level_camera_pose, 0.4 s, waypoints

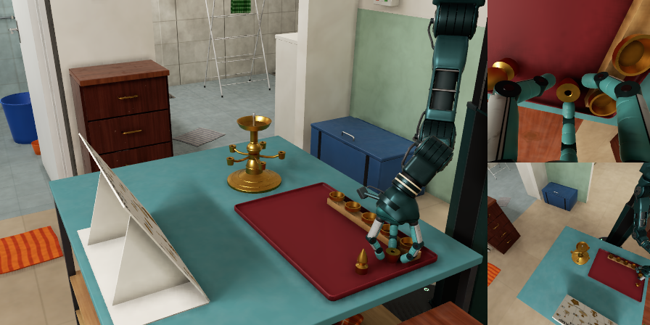R 335 646 958, 1 100 0, 97 -1 25, 42, tips 0 -29 153, 25 15 152, -25 15 152. Base. Camera 677, 0 40 92, 100 1 0
R584661490501600500597499525042t500500500i500500500m500500500 B500500500

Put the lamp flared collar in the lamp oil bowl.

R584661489501600500597499525029t500509500i495497500m505497500
